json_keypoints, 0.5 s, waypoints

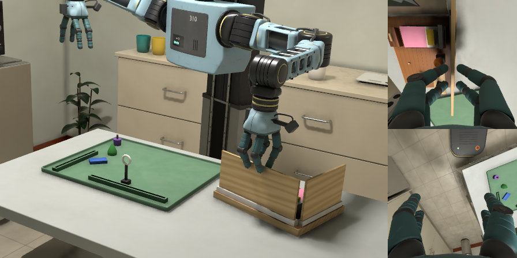R 432 -195 295, 0 0 -100, 0 100 0, 112, tips 19 -66 131, 19 66 131, -19 66 131, -19 -66 131. L 378 617 132, 0 -1 -100, 100 10 0, 14, tips 19 15 131, 19 -15 131, -19 -15 131, -19 15 131. Base. Camera 1240 1401 577, -61 -73 -31, -78 63 6
{"right": {"points": [432.3, -195.2, 414.5, 432.1, -261.3, 294.6, 432.1, -129.6, 294.4], "thumb": [18.6, -65.9, 131.2], "index": [18.6, 65.7, 131.2], "middle": [-18.6, 65.7, 131.2], "ring": [-18.6, -65.7, 131.2]}, "left": {"points": [377.4, 618.1, 252.0, 394.7, 619.0, 132.0, 360.8, 615.7, 131.9], "thumb": [18.9, 15.1, 130.9], "index": [18.6, -15.1, 130.7], "middle": [-18.6, -15.4, 131.0], "ring": [-18.6, 15.1, 131.1]}, "base": [0.0, 0.0, 0.000]}

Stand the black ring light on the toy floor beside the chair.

{"right": {"points": [432.3, -195.5, 414.5, 432.0, -261.3, 294.5, 432.0, -129.6, 294.5]}, "left": {"points": [408.1, 570.3, 279.4, 426.0, 566.2, 159.5, 391.8, 561.6, 159.6], "thumb": [18.8, 15.4, 131.0], "index": [18.6, -15.5, 130.6], "middle": [-18.6, -15.1, 130.9], "ring": [-18.6, 15.0, 131.1]}, "base": [0.0, 0.1, 0.000]}
